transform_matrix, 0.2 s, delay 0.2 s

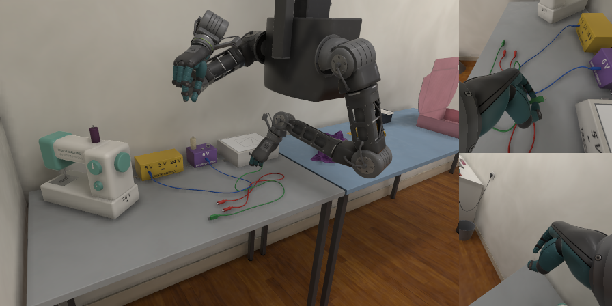R 520 144 1251, 21 14 -97, 83 51 25, 10, tips 15 29 124, 15 65 126, 7 43 74, -10 40 66. L 134 -81 875, -15 -51 -85, -89 -31 34, 1, tips 17 -35 106, 18 -56 108, 6 -45 63, -10 -42 56. Base. Camera 841 881 1443, -47 -78 -40, -86 51 1
right matrix: -0.524 0.827 0.206 0.520 0.852 0.506 0.136 0.144 0.008 0.246 -0.969 1.251; gripper: 0.010; thumb: 0.015 0.029 0.124; index: 0.015 0.065 0.126; middle: 0.007 0.043 0.074; ring: -0.010 0.040 0.066
left matrix: 0.436 -0.888 -0.148 0.134 -0.803 -0.310 -0.509 -0.081 0.406 0.340 -0.848 0.875; gripper: 0.001; thumb: 0.017 -0.035 0.106; index: 0.018 -0.056 0.108; middle: 0.006 -0.045 0.063; ring: -0.010 -0.042 0.056
base: 0.000 0.000 0.000

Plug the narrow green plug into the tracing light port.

right matrix: -0.505 0.836 0.214 0.521 0.863 0.489 0.129 0.146 0.003 0.249 -0.968 1.259; thumb: 0.015 0.028 0.124; index: 0.015 0.065 0.125; middle: 0.006 0.043 0.074; ring: -0.010 0.041 0.065
left matrix: 0.088 -0.995 -0.035 0.073 -0.907 -0.066 -0.416 -0.128 0.412 0.069 -0.909 0.846; gripper: 0.000; thumb: 0.021 -0.057 0.092; index: 0.024 -0.035 0.093
